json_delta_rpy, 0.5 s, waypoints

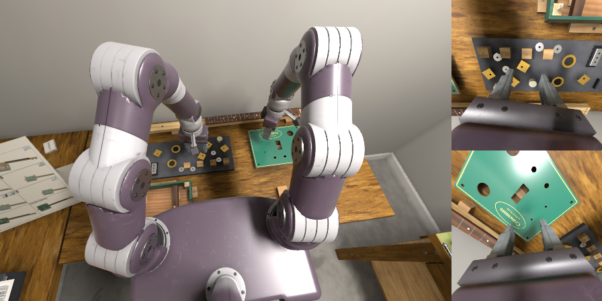R 435 -249 106, -1 0 -100, -82 57 1, 54. L 394 49 107, -1 1 -100, 17 99 0, 54. Base. Camera 5 -10 782, 47 -6 -88, -14 -99 0

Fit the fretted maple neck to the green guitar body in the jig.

{"right": {"position": {"x": 112.1, "y": 16.6, "z": -12.0}, "rotation": {"roll": 0.0, "pitch": 0.2, "yaw": 30.5}}, "left": {"position": {"x": 88.2, "y": 65.0, "z": -7.6}, "rotation": {"roll": -0.7, "pitch": 0.0, "yaw": -41.7}}, "base": {"forward": 0.2, "left": -0.1, "turn_left": 0.0}}
